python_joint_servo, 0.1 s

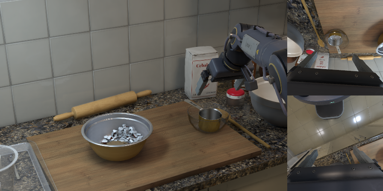R joints -44 44 7 36 -20 114 43, 441 64 319, 0 0 -100, 0 100 0, 110. L joints -7 39 -9 58 -26 50 18, 707 294 169, 56 15 -82, -21 98 3, 110. Torso joints 375. Camera -492 631 709, 90 -9 -42, -11 -99 -2
right.servo_j([-0.761, 0.776, 0.118, 0.623, -0.341, 1.997, 0.754])
right.gripper.move(0.110)
left.servo_j([-0.121, 0.676, -0.165, 1.018, -0.458, 0.867, 0.311])
left.gripper.move(0.110)
torso.move(0.375)

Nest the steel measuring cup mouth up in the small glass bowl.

left.servo_j([-0.130, 0.664, -0.165, 1.018, -0.458, 0.883, 0.311])
